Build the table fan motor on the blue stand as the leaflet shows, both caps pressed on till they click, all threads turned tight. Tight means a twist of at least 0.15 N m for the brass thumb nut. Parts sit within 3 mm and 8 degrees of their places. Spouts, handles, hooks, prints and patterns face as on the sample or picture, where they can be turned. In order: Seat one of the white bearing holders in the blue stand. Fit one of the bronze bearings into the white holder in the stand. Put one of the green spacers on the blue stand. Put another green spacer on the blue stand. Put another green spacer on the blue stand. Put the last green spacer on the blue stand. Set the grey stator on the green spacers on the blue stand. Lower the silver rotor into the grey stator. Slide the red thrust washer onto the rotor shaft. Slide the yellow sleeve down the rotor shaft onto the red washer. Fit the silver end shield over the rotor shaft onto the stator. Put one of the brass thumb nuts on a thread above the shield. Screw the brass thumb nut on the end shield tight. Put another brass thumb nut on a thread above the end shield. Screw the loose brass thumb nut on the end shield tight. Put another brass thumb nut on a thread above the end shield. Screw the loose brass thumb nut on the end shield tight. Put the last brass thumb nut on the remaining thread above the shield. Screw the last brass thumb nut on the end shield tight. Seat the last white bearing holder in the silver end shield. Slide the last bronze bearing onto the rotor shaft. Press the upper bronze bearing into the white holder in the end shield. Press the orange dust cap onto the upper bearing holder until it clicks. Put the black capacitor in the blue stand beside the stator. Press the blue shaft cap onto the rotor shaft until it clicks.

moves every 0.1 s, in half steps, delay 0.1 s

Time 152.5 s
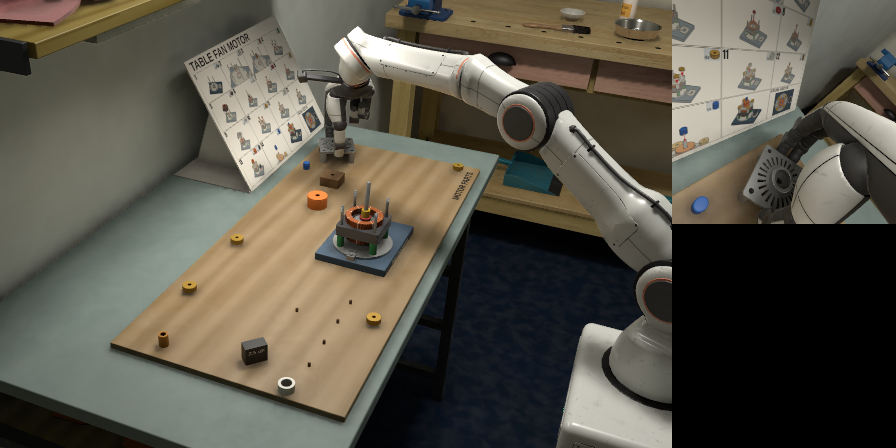C530 R506677650499600502490498599076t521518677i534615678m509615678r486558581l469558573e588614543

Rr499502498l500501498
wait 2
R503484493r500502499
R502472489500498500500
R502466482500496500500
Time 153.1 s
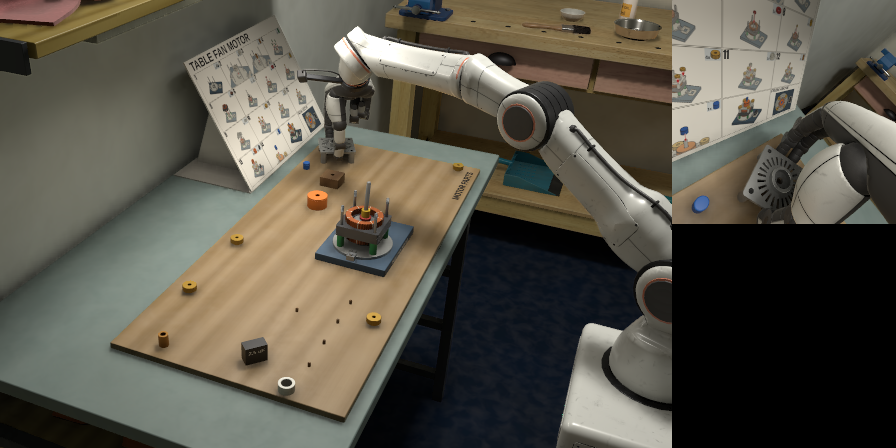C530 R506676650499600501490498599076t521518677i534615678m509615678r486560580l469559572e588613542

R505466472500492500500
R507458454500486500500
R511448434500480500500
R511442417500476500500
